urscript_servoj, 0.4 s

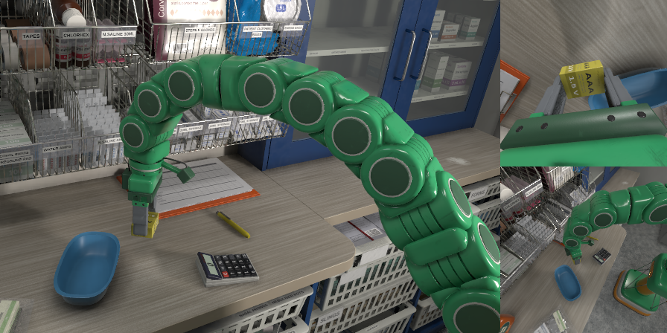R joints -32 15 3 14 -4 27 -23, 676 339 92, -1 0 -100, -79 62 1, 60. Camera -188 737 715, 71 -54 -45, -56 -82 12
servoj([-0.5612, 0.2605, 0.0500, 0.2431, -0.0673, 0.4653, -0.4005])
rq_move(92)

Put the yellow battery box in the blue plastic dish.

servoj([-0.6315, 0.2979, 0.0176, 0.1874, -0.0157, 0.4996, -0.5614])
rq_move(106)
